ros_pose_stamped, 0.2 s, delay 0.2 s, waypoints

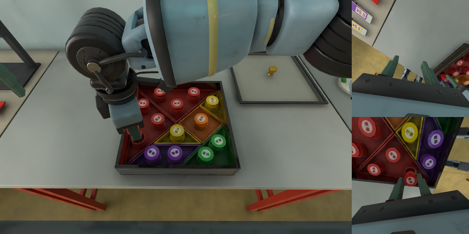R 417 98 80, 0 0 -100, -94 -35 0, 34. L 429 342 177, 0 -1 -100, 42 -91 1, 60. Base. Head 0 55. Camera 212 0 415, 58 0 -82, 0 -100 0
right_pose: {position: {x: 0.4168, y: 0.0985, z: 0.0798}, orientation: {x: -0.820, y: 0.572, z: 0.001, w: 0.000}}
right_gripper: {position: 0.0344}
left_pose: {position: {x: 0.4293, y: 0.3418, z: 0.1774}, orientation: {x: 0.977, y: 0.213, z: -0.002, w: 0.003}}
left_gripper: {position: 0.0601}
base: {forward: 0.0000, left: 0.0000, turn_left: 0.000}
head: {pan: 0.002, tilt: 0.958}

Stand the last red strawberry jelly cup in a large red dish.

right_pose: {position: {x: 0.4170, y: 0.0976, z: 0.0725}, orientation: {x: -0.821, y: 0.571, z: 0.002, w: 0.003}}
right_gripper: {position: 0.0327}
left_pose: {position: {x: 0.4297, y: 0.3414, z: 0.1771}, orientation: {x: 0.977, y: 0.213, z: -0.002, w: 0.003}}
base: {forward: -0.0004, left: 0.0002, turn_left: 0.000}
head: {pan: 0.000, tilt: 0.956}
